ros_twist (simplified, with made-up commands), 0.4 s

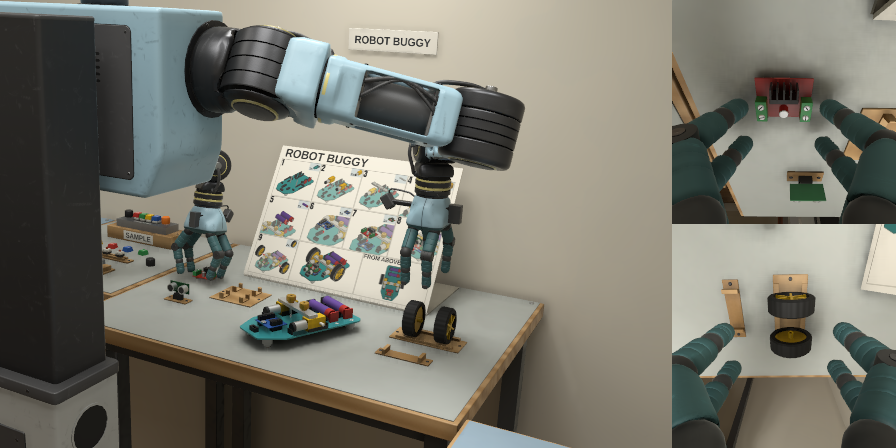R 450 -334 130, 0 0 -100, 100 -1 0, 80, tips 19 -48 131, 19 48 131, -19 48 131, -19 -48 131. L 497 172 25, -18 0 -98, 0 -100 0, 58, tips 19 37 131, 19 -37 131, -19 -36 131, -19 36 131. Base. Camera -739 -737 534, 87 42 -25, 45 -89 4

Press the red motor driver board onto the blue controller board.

right_twist: {linear: {x: 0.000, y: 0.000, z: 0.000}, angular: {x: 0.00, y: 0.00, z: 0.00}}
right_gripper: {position: 0.080}
right_thumb: {thumb_x: 0.000, thumb_y: 0.000, thumb_z: 0.000}
right_index: {index_x: 0.000, index_y: 0.000, index_z: 0.000}
right_middle: {middle_x: 0.000, middle_y: 0.000, middle_z: 0.000}
right_ring: {ring_x: 0.000, ring_y: 0.000, ring_z: 0.000}
left_twist: {linear: {x: 0.000, y: 0.001, z: -0.002}, angular: {x: 0.00, y: 0.00, z: 0.00}}
left_gripper: {position: 0.058}
left_thumb: {thumb_x: 0.000, thumb_y: 0.000, thumb_z: 0.000}
left_index: {index_x: 0.000, index_y: 0.000, index_z: 0.000}
left_middle: {middle_x: 0.000, middle_y: 0.000, middle_z: 0.000}
left_ring: {ring_x: 0.000, ring_y: 0.000, ring_z: 0.000}
cmd_vel: {linear: {x: 0.000, y: 0.000}, angular: {z: 0.000}}
